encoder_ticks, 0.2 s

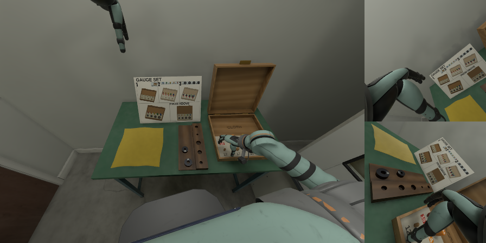R joints -17 54 -6 134 59 -72 37, 303 -304 112, 0 -1 -100, 95 31 0, 70, tips 13 -2 105, 18 80 106, 3 81 105. L joints 124 47 -82 87 124 -101 98, 486 41 544, 0 0 -100, -100 0 0, 81, tips 13 10 103, 18 -89 104, 3 -90 105. Torso joints 389. Base. Head -14 49. Camera 75 -21 657, 63 -16 -76, -25 -97 0
1854,2662,1982,3577,2714,1224,2468,70,13,-2,105,18,80,106,3,81,105,3457,2587,1113,3040,3456,901,3165,81,13,10,103,18,-89,104,3,-90,105,389,0,0,2048,1886,2603

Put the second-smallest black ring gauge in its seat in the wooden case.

1916,2578,1886,3603,2631,1127,2560,71,13,-3,105,18,80,105,3,81,105,3457,2587,1113,3039,3457,901,3165,81,13,10,103,18,-89,104,3,-90,105,388,0,0,2048,1886,2602
